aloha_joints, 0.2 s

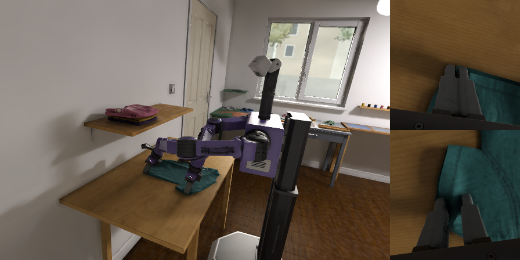R joints 84 -20 77 75 46 95 70, 369 209 17, 21 0 -98, -1 -100 0, 21. L joints 89 26 71 78 -98 -64 -98, 667 118 20, 50 -1 -86, -1 -100 0, 4. Torso joints 668. Base. Camera 90 1126 638, 27 -92 -29, -95 -30 7
[1.547, 0.453, 1.245, 1.354, -1.715, -1.110, -1.717, 0.04, 1.466, -0.347, 1.350, 1.312, 0.804, 1.666, 1.221, 0.22, 0.668, 0.000, 0.000, 0.000]

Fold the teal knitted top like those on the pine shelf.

[1.544, 0.451, 1.244, 1.348, -1.712, -1.109, -1.723, 0.02, 1.466, -0.337, 1.344, 1.320, 0.806, 1.668, 1.218, 0.17, 0.667, 0.000, 0.000, 0.000]
